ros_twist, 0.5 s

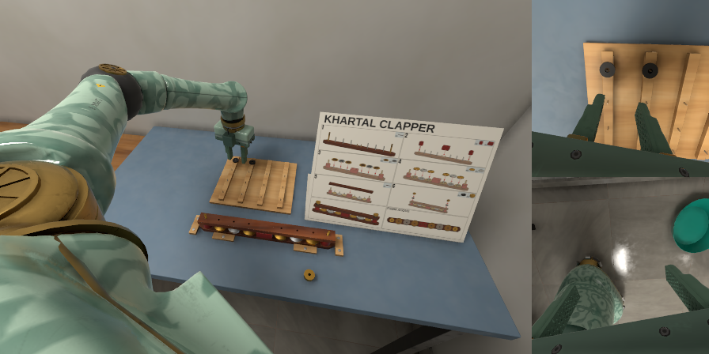R 47 -493 764, -1 0 -100, -72 -69 1, 110. L 483 527 888, 0 0 -100, 36 -93 0, 40. Base. Head 43 46. Camera 116 55 1401, 51 48 -72, 68 -73 0

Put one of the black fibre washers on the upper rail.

right_twist: {linear: {x: 0.000, y: 0.000, z: 0.000}, angular: {x: 0.00, y: 0.00, z: 0.00}}
right_gripper: {position: 0.110}
left_twist: {linear: {x: 0.032, y: 0.066, z: -0.033}, angular: {x: 0.00, y: -0.01, z: 0.37}}
left_gripper: {position: 0.040}
cmd_vel: {linear: {x: 0.000, y: 0.000}, angular: {z: 0.000}}
head: {pan: 0.00, tilt: 0.00}
